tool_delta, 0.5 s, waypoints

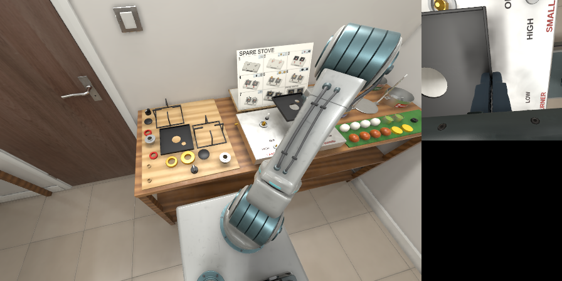R 437 558 537, 0 100 1, 22 1 -98, 2. Base. Head -14 54. Camera 728, 0 81 58, 100 0 0

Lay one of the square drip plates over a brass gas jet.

R594511535501501500498
